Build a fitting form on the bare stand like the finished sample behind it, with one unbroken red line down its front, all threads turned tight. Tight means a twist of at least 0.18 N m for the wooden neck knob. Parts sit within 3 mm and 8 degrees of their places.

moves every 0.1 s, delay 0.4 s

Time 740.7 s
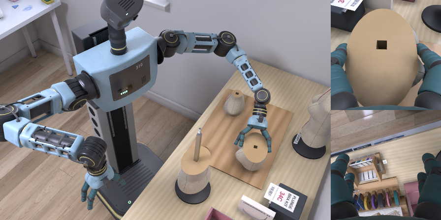C548 R448734379500600500575500566112t519434631i519566631m481566631r481434631e376680406 L593772451478558421404500527102t519553632i519435630m481438632r481573627e566715555

L496491500
hold
hold
hold
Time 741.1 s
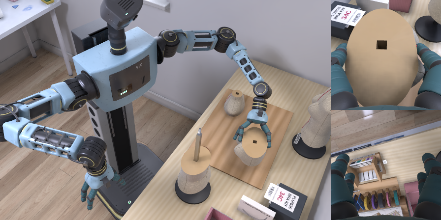C548 R448734379500600500575500566112t519434631i519566631m481566631r481434631e376680406 L590763449478558421404501528102t519553632i519435630m481437632r481573627e566712558

hold
L495490499500501500500
L491479496
L484464493500502500500
L479452491
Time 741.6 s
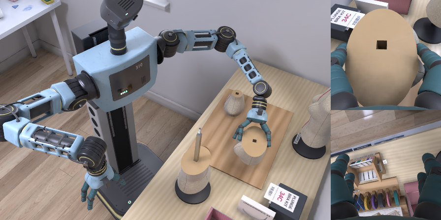C548 R448734379500600500575500566112t519434631i519566631m481566631r481434631e376680406 L589761449477557421404501528102t519553632i519435630m481437632r481573627e566711559

L474442489500502500500
L472437487499502500500
L471434486499502500500i501539505m501542503e503482496
L470433486499503500500
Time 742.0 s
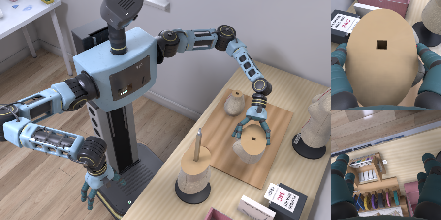C548 R448734379500600500575500566112t519434631i519566631m481566631r481434631e376680406 L586754448476558422404500529102t519553632i519435630m481437632r481573627e566710559

L470432486
L469432486500502500500
L470433486500502500500
L470433486500502500500
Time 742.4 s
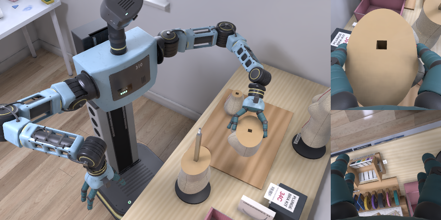C548 R448734379500600500575500566112t519434631i519566631m481566631r481434631e376680406 L578735444475558422405501531102t519553632i519435630m481437632r481573627e566705559

L470433486e503476475
L469433485499502500500e502475473
L467433484499503500500e500472471
L464436483499504500500t499470500i501538505m501542503r501457508e498470468
